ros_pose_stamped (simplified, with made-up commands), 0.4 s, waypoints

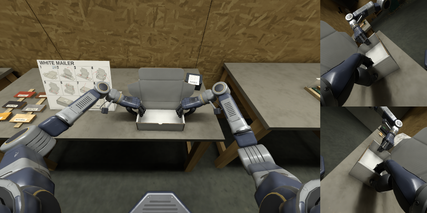R 529 -132 48, 2 21 -98, 3 98 21, 4, tips 16 43 122, 22 62 124, 6 63 123, -11 43 57, -22 42 51. L 536 123 48, 3 -22 -97, -1 98 -22, 4, tips 16 -41 122, 23 -60 123, 6 -61 123, -10 -44 57, -22 -42 51. Base. Head 0 48. Camera 105 0 592, 67 0 -74, 0 -100 0
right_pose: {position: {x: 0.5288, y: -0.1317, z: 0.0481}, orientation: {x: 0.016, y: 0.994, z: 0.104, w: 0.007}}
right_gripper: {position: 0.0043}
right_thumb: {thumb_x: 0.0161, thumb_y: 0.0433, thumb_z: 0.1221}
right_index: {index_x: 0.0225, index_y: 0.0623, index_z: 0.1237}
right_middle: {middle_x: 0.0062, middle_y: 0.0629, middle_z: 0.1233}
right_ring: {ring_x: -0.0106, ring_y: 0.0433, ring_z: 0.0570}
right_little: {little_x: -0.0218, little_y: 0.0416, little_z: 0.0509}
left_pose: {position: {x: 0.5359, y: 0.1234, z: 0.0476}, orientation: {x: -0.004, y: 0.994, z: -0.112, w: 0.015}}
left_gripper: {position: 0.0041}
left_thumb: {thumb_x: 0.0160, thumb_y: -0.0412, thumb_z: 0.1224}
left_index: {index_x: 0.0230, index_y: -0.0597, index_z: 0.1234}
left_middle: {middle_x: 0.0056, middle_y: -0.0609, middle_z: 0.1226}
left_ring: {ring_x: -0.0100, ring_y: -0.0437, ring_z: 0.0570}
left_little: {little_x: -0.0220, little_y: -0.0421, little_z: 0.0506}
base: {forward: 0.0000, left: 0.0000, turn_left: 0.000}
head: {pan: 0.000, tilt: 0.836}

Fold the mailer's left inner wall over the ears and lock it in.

right_pose: {position: {x: 0.5287, y: -0.1285, z: 0.0440}, orientation: {x: 0.013, y: 0.994, z: 0.105, w: -0.003}}
right_gripper: {position: 0.0000}
right_thumb: {thumb_x: 0.0181, thumb_y: 0.0603, thumb_z: 0.1141}
right_index: {index_x: 0.0215, index_y: 0.0543, index_z: 0.1207}
right_middle: {middle_x: 0.0063, middle_y: 0.0579, middle_z: 0.1213}
right_ring: {ring_x: -0.0107, ring_y: 0.0429, ring_z: 0.0561}
right_little: {little_x: -0.0214, little_y: 0.0417, little_z: 0.0510}
left_pose: {position: {x: 0.5343, y: 0.1215, z: 0.0228}, orientation: {x: -0.009, y: 0.994, z: -0.106, w: -0.001}}
left_gripper: {position: 0.0000}
left_thumb: {thumb_x: 0.0180, thumb_y: -0.0602, thumb_z: 0.1144}
left_index: {index_x: 0.0221, index_y: -0.0528, index_z: 0.1214}
left_middle: {middle_x: 0.0056, middle_y: -0.0549, middle_z: 0.1206}
left_ring: {ring_x: -0.0100, ring_y: -0.0437, ring_z: 0.0561}
left_little: {little_x: -0.0213, little_y: -0.0405, little_z: 0.0518}
